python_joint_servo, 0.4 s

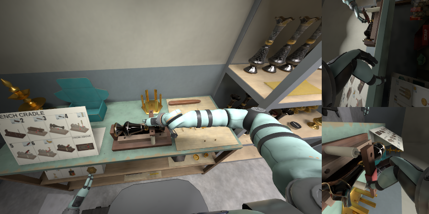R joints 60 42 -75 113 40 -50 9, 453 3 962, 65 2 -76, -2 100 0, 28, tips 13 19 104, 18 60 105, 3 60 105. L joints 11 59 -99 82 -58 -106 153, 245 370 759, 84 22 -50, -53 59 -61, 44, tips 13 -10 104, 17 -67 105, 3 -67 105. Torso joints 332. Base. Head -6 44. Camera 97 -8 1462, 68 -8 -73, -11 -99 1
right.servo_j([1.043, 0.735, -1.307, 1.974, 0.691, -0.865, 0.158])
right.gripper.move(0.028)
right.move_thumb(0.013, 0.019, 0.104)
right.move_index(0.018, 0.060, 0.105)
right.move_middle(0.003, 0.060, 0.105)
left.servo_j([0.187, 1.022, -1.728, 1.431, -1.012, -1.850, 2.667])
left.gripper.move(0.044)
left.move_thumb(0.013, -0.010, 0.104)
left.move_index(0.017, -0.067, 0.105)
left.move_middle(0.003, -0.067, 0.105)
torso.move(0.332)
base.move(0.000, 0.000, 0.000)
head.move(-0.110, 0.774)

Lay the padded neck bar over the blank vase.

right.servo_j([1.039, 0.733, -1.308, 1.971, 0.687, -0.864, 0.157])
right.gripper.move(0.013)
right.move_thumb(0.014, 0.038, 0.099)
right.move_index(0.017, 0.049, 0.102)
right.move_middle(0.003, 0.053, 0.103)
